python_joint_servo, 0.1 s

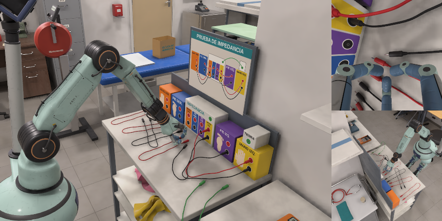R joints -7 31 107 86 -11 108, 595 34 889, 56 -10 -82, -81 14 -57, 14, tips 0 -15 133, 13 7 133, -13 7 133. Torso joints 258. Camera -59 -963 1677, 44 77 -47, 87 -49 1
arm.servo_j([-0.122, 0.542, 1.873, 1.498, -0.183, 1.881])
arm.gripper.move(0.014)
arm.move_thumb(0.000, -0.015, 0.133)
arm.move_index(0.013, 0.007, 0.133)
arm.move_middle(-0.013, 0.007, 0.133)
torso.move(0.258)

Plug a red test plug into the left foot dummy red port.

arm.servo_j([-0.116, 0.565, 1.885, 1.273, -0.195, 2.121])
arm.gripper.move(0.018)
arm.move_thumb(0.000, -0.017, 0.132)
arm.move_index(0.015, 0.009, 0.133)
arm.move_middle(-0.015, 0.008, 0.133)
